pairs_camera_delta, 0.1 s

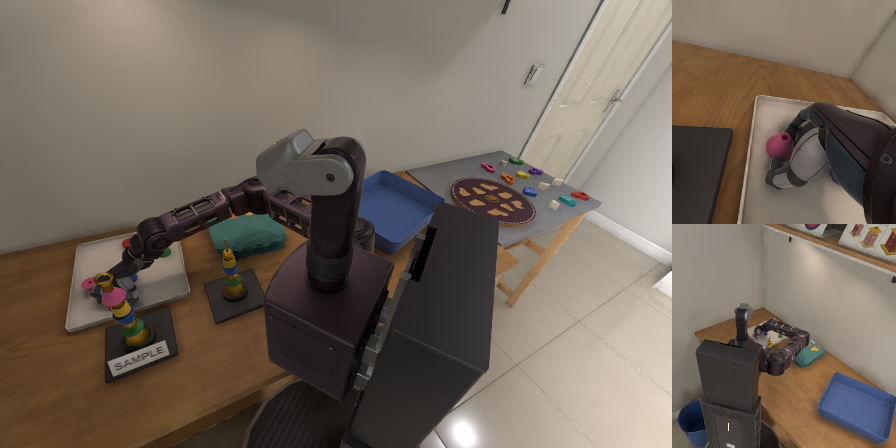R -524 194 716, -6 97 25, -99 -3 -11, 19, tips 14 16 91, 14 59 92, 6 37 56, -8 34 50, -18 33 45. Base. Camera 656, 10 -77 -63

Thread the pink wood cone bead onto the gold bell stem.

position x=+0 y=-4 z=-4 grip=-15 thumb thumb_x=-1 thumb_y=+2 thumb_z=-1 index index_x=+1 index_y=-5 index_z=-1 middle middle_x=+0 middle_y=+0 middle_z=+0 ring ring_x=+0 ring_y=+0 ring_z=+0 little little_x=+0 little_y=+0 little_z=+0 | base forward=+0 left=+0 turn_left=+0.0
